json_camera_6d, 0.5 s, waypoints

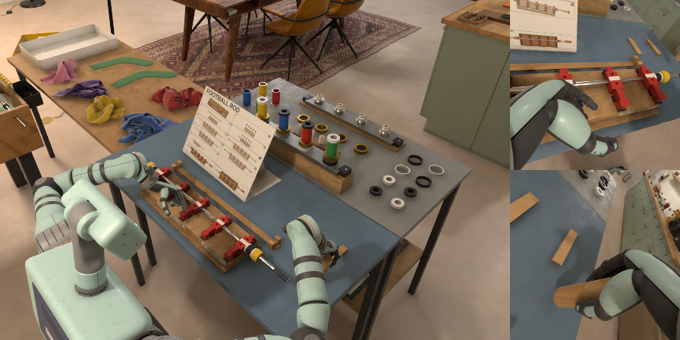R 203 278 1239, -1 83 55, 88 -25 40, 25, tips 13 18 104, 18 55 106, 4 55 106. L -257 133 1372, 35 91 -21, -65 7 -75, 33, tips 12 -8 104, 13 -70 106, 5 -37 62. Base. Camera 1089, 0 -77 -64
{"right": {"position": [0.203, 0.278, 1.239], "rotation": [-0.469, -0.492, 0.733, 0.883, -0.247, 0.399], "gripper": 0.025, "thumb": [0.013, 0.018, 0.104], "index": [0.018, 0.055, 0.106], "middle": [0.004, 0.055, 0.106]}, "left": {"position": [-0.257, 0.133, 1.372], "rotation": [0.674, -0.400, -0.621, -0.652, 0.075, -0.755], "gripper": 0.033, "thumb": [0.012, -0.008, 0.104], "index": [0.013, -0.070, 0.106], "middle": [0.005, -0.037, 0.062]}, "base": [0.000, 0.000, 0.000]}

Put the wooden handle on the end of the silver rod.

{"right": {"position": [0.192, 0.283, 1.214], "rotation": [-0.416, -0.753, 0.510, 0.862, -0.147, 0.486], "gripper": 0.009, "thumb": [0.014, 0.032, 0.102], "index": [0.017, 0.047, 0.103], "middle": [0.004, 0.050, 0.104]}, "left": {"position": [-0.256, 0.133, 1.372], "rotation": [0.675, -0.398, -0.621, -0.651, 0.075, -0.755], "gripper": 0.032, "thumb": [0.012, -0.008, 0.104], "index": [0.013, -0.071, 0.106], "middle": [0.005, -0.037, 0.063]}, "base": [0.000, 0.000, 0.000]}
